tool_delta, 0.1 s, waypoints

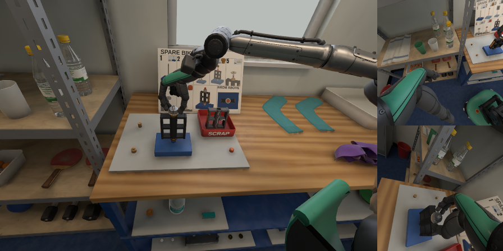R -27 263 409, 1 100 0, -88 1 48, 31, tips 15 24 124, 24 70 125, 7 70 126, -10 40 66, -21 39 59. L -464 80 47, 40 91 -14, 33 -29 -90, 96, tips 15 12 123, 21 -106 124, 4 -106 125, -13 -107 122, -28 -104 102. Base. Head -28 32. Camera 1289, 4 63 78, 100 -7 0

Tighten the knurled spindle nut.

R499501499499501403501t499499500i500500500m499499500r500500500l500500499 L500501500500500500500 B500500500 E500502
